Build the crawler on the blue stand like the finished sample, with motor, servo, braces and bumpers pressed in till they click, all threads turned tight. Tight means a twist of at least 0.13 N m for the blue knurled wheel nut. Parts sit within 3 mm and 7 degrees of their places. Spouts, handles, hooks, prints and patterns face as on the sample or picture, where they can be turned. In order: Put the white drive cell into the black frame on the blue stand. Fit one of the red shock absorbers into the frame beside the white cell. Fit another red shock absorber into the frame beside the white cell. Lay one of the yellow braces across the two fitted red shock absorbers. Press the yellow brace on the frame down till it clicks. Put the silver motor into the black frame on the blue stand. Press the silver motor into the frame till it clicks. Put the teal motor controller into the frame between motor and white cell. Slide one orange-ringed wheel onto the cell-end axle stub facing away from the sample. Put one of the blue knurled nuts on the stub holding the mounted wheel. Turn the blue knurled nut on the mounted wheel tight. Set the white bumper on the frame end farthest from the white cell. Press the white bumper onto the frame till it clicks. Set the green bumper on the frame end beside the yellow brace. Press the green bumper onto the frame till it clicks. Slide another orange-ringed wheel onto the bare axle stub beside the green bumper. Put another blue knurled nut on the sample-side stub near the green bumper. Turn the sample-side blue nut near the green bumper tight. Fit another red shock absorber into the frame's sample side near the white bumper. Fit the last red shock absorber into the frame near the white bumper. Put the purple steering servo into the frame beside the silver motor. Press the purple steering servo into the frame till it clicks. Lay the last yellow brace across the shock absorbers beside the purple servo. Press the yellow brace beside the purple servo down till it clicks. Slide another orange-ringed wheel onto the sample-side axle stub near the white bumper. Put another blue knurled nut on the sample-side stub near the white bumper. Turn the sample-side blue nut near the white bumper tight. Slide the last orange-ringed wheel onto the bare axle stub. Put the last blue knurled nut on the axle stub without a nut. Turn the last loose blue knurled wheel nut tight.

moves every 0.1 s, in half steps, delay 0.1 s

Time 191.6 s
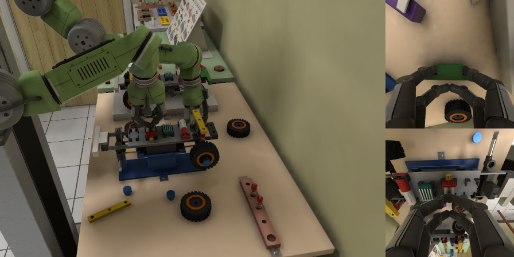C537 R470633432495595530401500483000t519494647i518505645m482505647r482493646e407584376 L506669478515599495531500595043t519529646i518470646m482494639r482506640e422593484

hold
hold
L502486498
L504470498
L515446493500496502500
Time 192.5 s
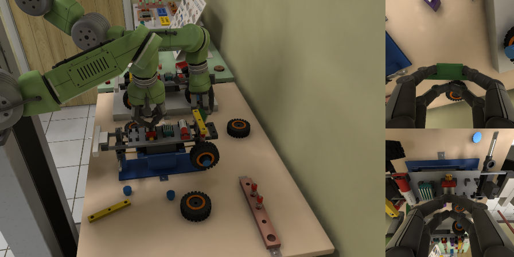C537 R470633432495595530401500483000t519493647i518505645m482505647r482493646e407584376 L515650472515599497520500598043t519529646i518470647m482494640r482506640e430587482

L577444424500468502500
L550448410500466502500
L519450401500468500500
L491456397500472500500
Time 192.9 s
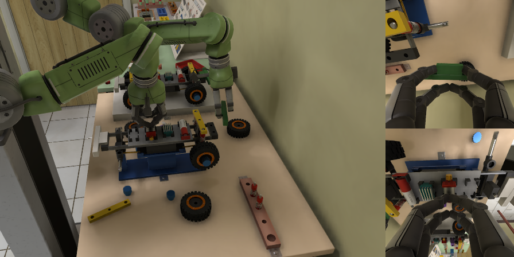C537 R470633432495595530401500483000t519494647i518505645m482505647r482493646e407584376 L526638454514599501496500600043t519529646i518470647m482494640r482506640e443579474

L475466399500476500500
L477486424500484500500
L486504453
L496514478
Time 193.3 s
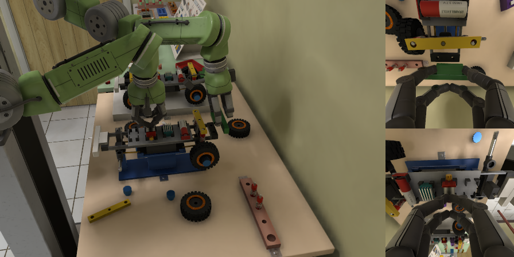C537 R470633432495595530401500483000t519494647i518505645m482505647r482493646e407584376 L521634437515599503484499599043t519529646i518470647m482494640r482506640e443576468

L501514494
hold
hold
L502502500
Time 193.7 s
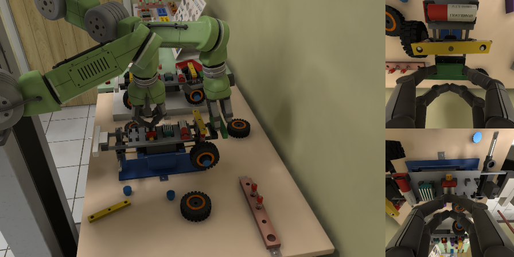C537 R470633432495595530401500483000t519494647i518505645m482505647r482493646e407584376 L521636436515599503484500599043t519529646i518470647m482494640r482506640e443576468

hold
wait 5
L502502502
hold
hold
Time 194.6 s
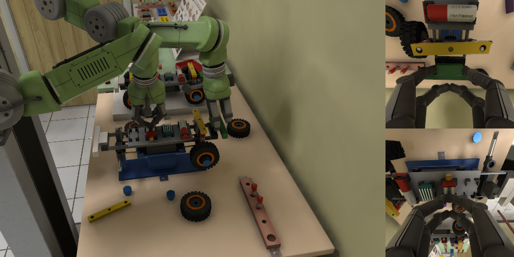C537 R470633432495595530401500483000t519494647i518505645m482505647r482493646e407584376 L521636436515599503484500599043t519529646i518470647m482494640r482506640e443577468

L504502500
hold
L502502500500498500500
L500504502500498498500
L500506502498500496500
L500506502498500496500
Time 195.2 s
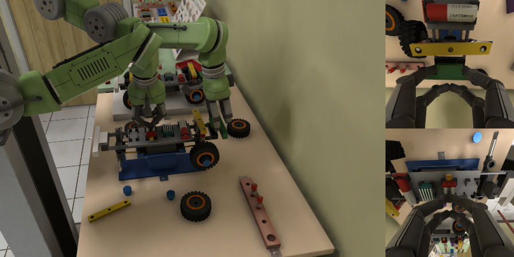C537 R470633432495595530401500483000t519494647i518505645m482505647r482493646e407584376 L520637436516599503483500599043t519529646i518470647m482494640r482506640e441577468

L500508502
L502508500
L502508500
L502506500
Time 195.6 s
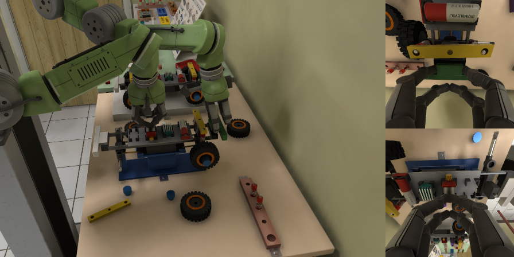C537 R470633432495595530401500483000t519494647i518505645m482505647r482493646e407584376 L520638436517598502483501599043t519529646i518470647m482494640r482506640e441578469

hold
hold
hold
L504504500
L504508500t500480494i500529491m500507497r500493497
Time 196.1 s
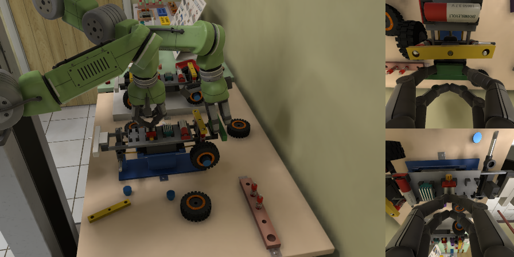C537 R470633432495595530401500483000t519494647i518505645m482505647r482493646e407584376 L520639436517598502483500599043t519529646i518470647m482494640r482506640e441578469

L502508500t500493498i500510498m500502499r500498499
Lt500501500i500499500m500499500r500501500
Lt500501500i500499500m500499500r500501500
Lt500501500i500498500m500498500r500502500
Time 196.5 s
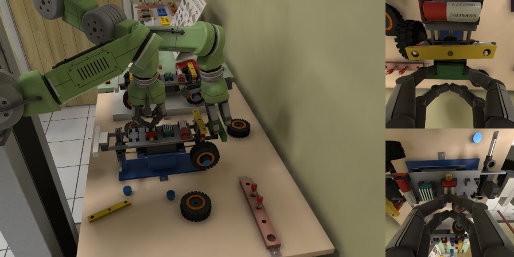C537 R470633432495595530401500483000t519494647i518505645m482505647r482493646e407584376 L520639436517598502483501599047t519532647i518469646m482493640r482507640e441579469

L502506500t500501500i500497501m500498500r500502500
Lt500504500i500493501m500491502r500509502
Lt500507500i500490501m500480505r500520505
Lt500506500i500489501m500478505r500522505
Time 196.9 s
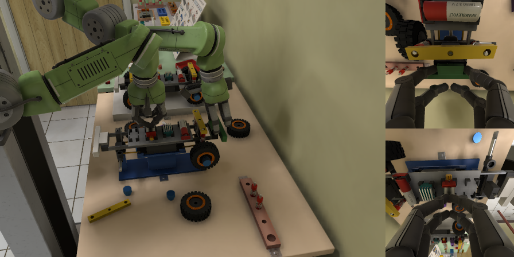C537 R470633432495595530401500483000t519494647i518505645m482505647r482493646e407584376 L520639436517599502483501599057t519537647i518464647m482481643r482519644e441579469

Lt500501500i500489501m500482504r500518504
Lt500497500i500499500m500489502r500510502
L502494500t500496500i500504500r500505501
L502482500t500499500i500502500m500500501r500500501
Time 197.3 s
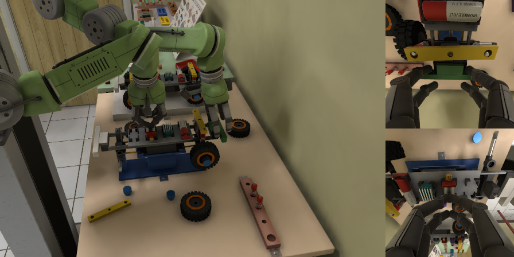C537 R470633432495595530401500483000t519494647i518505645m482505647r482493646e407584376 L520639436517598502483501599061t519536647i518460647m482467646r482532646e441579469

L502476500i500504500m500507501r500494501
L500478500i500508500m500512500r500488500
L500486500i500512500m500512500r500488500
Li500512500m500513500r500487500
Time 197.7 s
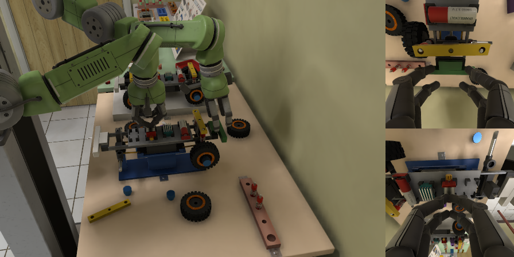C537 R470633432495595530401500483000t519494647i518505645m482505647r482493646e407584376 L520635436517598502483501599053t519536647i518467647m482476647r482524647e440577469

Li500513500m500505500r500494500
Li500513500m500506500r500494500
Lt500494499i500508498m500508497r500492497
L502504500t500478495i500524489m500527487r500473487
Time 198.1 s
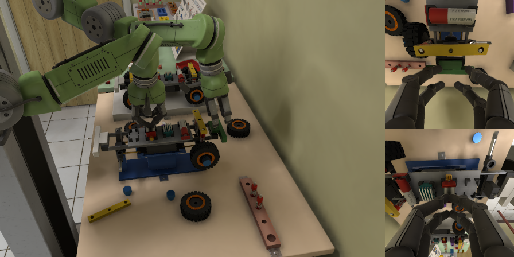C537 R470633432495595530401500483000t519494647i518505645m482505647r482493646e407584376 L520635436517598502483501599039t519536647i518481647m482484647r482515647e440577469

Lt500495500i500504500m500501500r500499500
Lt500495501i500500502r500506503
L504502502t500497502m500491504r500509504
Lt500490501
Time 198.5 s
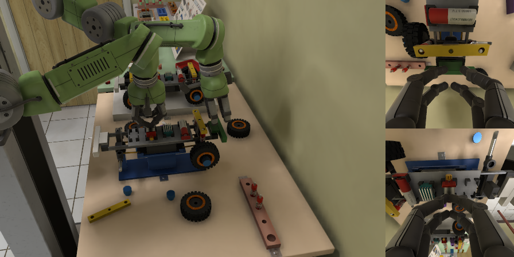C537 R470633432495595530401500483000t519494647i518505645m482505647r482493646e407584376 L520635436517598502483501599022t519525646i518486646m482487646r482513646e440577469

L502506500t500493498i500511496m500510496r500490496
L502512500t500479490i500532482m500532482r500468482
L502516500t500497500i500498500m500498500r500502500
L502516502t500491497i500508496m500510495r500490495
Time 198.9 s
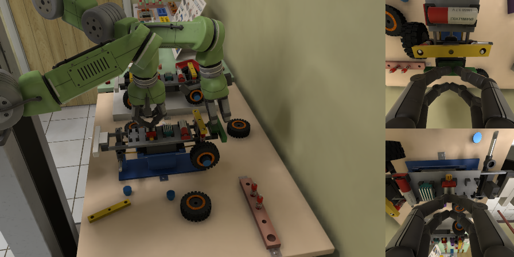C537 R470633432495595530401500483000t519494647i518505645m482505647r482493646e407584376 L520637436517599502483500599000t519512643i518500640m482494643r482506643e440578469

L504514502t500490497i500507497m500512494r500487493
L504516500t500504503i500489504m500492503r500508503
L502520498t500507505m500490504r500510504
L502526498t499508505
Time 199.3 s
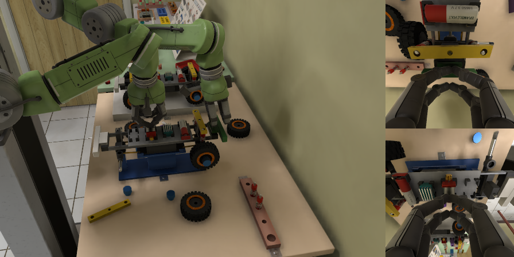C537 R470633432495595530401501483000t519494647i518505645m482505647r482493646e407584376 L520637436517598502483500599001t519511644i518493644m482490645r482510645e441578468

L502530500t499508505i500490504
Lt499509505i500490504
Lt499510505i500489504
Li500488504
Lt499511505i500488504
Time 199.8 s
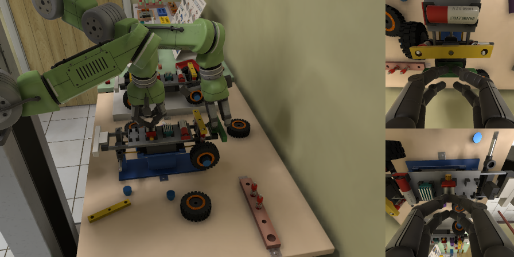C537 R470633432496595530401501483000t519493647i518504645m482505647r482493646e407584376 L520637436517599503483500599005t519511645i518490644m482485647r482515647e441578468

L502534502t499512505i500487505
L502536502i500486505
L502540502t499513505i500485505
L502544502t499514505i500484505
Lt499514506i500483505
L502544504t498515506i500483505
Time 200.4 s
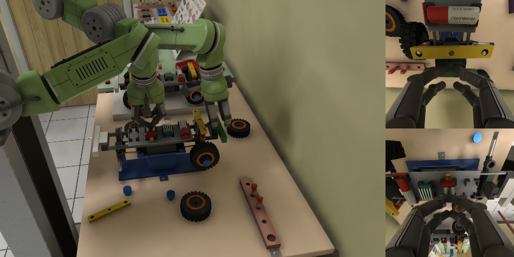C537 R470633432496595530401501483000t519493647i518504645m482505647r482493646e407584377 L520637436517599502483500599007t519512645i518489645m482485647r482515647e442577468

hold
Lt498516506i500482505
Lt498518506i500481506
L502530504t498519506i500480506
L502508504t498520506i500479506
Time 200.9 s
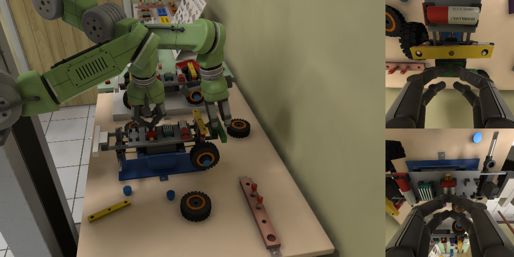C537 R470633432496595530401501483000t519493647i518504645m482505647r482493646e407584377 L520637436516599502483501599008t518512645i518488645m482485647r482515647e442577468

L504496504i500478505
L504494502
L505486507t501498500i500490502
L509476515t502488497i500508498m500499500r500501500
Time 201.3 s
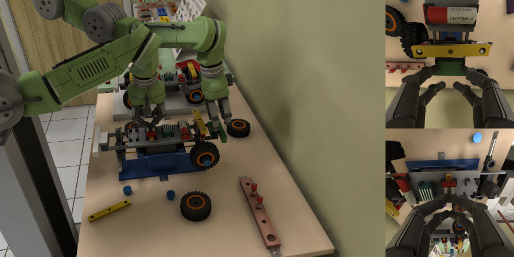C537 R470633432495595530401500483000t519494647i518505645m482505647r482493646e407584376 L520636436516599502483500599047t517531651i518468650m482485647r482515647e441577469

L517482538500498496500t502492496i500509497m500493500r500507500
L530498567503496492500t501502497i500504496m500488500r500512500
L542520592505492486500t500512498i500493497m500483500r500517500
L549536605506490478500t500516499i500486499m500481500r500519500
